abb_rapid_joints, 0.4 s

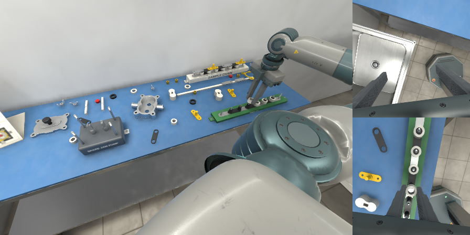R joints 94 120 -90 119 -90 94 -66, 218 -667 74, 0 0 -100, -90 43 0, 27. L joints -10 120 24 108 122 -91 27, 451 474 307, 0 0 -100, 0 -100 0, 128. Torso joints 689. Base. Head -44 49. Camera 107 -55 531, 46 -45 -76, -70 -72 0
T_ROB_R: MoveAbsJ [94.2,120.3,-90.3,118.8,-90.2,94.1,-66.1], vmax, fine, tool0;
T_ROB_R: g_MoveTo 27.4;
T_ROB_L: MoveAbsJ [-9.8,119.9,23.6,108.1,121.7,-91.3,27.4], vmax, fine, tool0;
T_ROB_L: g_MoveTo 128.0;
Set_torso [689.4];
Set_base [0.0,0.0,0.0];
Set_head [-44.3,49.4];

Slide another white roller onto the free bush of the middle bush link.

T_ROB_R: MoveAbsJ [93.9,120.3,-92.1,118.8,-91.1,92.2,-66.2], vmax, fine, tool0;
T_ROB_R: g_MoveTo 0.7;
Set_base [0.3,0.0,0.0];
Set_head [-44.1,49.4];
